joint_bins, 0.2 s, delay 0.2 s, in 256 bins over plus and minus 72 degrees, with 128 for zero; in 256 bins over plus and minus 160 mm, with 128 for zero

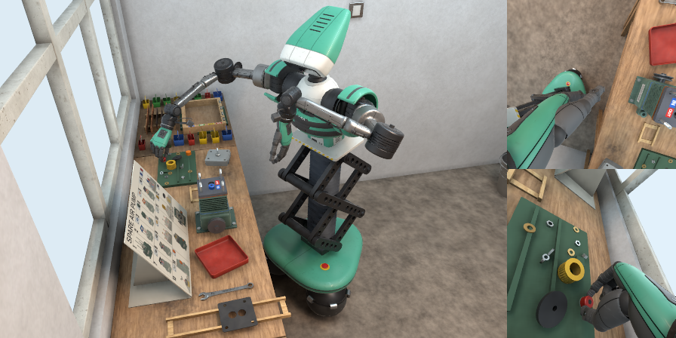R joints 103 74 -111 85 100 -36 -27, 578 -433 34, 9 -15 -98, 87 50 0, 7, tips 15 30 124, 16 60 125, 7 43 70, -10 40 63, -21 39 57. L joints 112 59 -77 124 -71 91 3, 413 98 266, 32 -72 -61, 24 -56 79, 11, tips 69 -88 87, 29 -110 120, 5 -117 127, -18 -109 121, -42 -93 104. Torso joints 223. Base. Camera 1248 1113 1057, -50 -66 -56, -78 63 -4

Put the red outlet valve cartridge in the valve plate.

130 129 130 129 127 124 129 0 128 126 129 128 130 129 128 128 126 128 128 127 128 128 127 128 128 128 128 128 128 128 28 128 128 128 128 128 128 128 128 128 128 128 128 128 128 128 128 128 128 128
